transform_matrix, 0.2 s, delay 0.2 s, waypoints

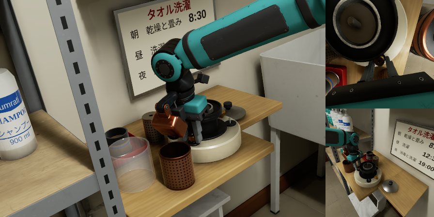R 669 142 74, 4 -13 -99, -96 -27 0, 31. Camera 59 667 518, 74 -54 -40, -64 -75 -16
matrix: 0.269 -0.962 0.036 0.669 -0.953 -0.272 -0.135 0.142 0.139 0.002 -0.990 0.074; gripper: 0.031

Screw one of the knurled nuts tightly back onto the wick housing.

matrix: 0.750 -0.653 0.103 0.666 -0.646 -0.757 -0.094 0.140 0.139 0.004 -0.990 0.074
